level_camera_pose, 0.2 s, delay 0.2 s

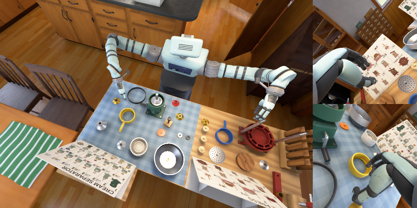R -193 848 514, 9 100 2, 19 0 -98, 38, tips 12 5 96, 12 74 96, 5 36 62. L 509 610 270, -14 94 -31, 38 34 86, 28, tips 13 -19 105, 20 -60 105, 6 -60 106. Base. Camera 970, 3 88 47, 100 -3 0
R452712378509600502519500402038t500500500i500500500m500500500 L627653318486594469538534586028t500500500i500500500m500500500 B500500500

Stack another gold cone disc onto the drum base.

R433725383502600500519500402038
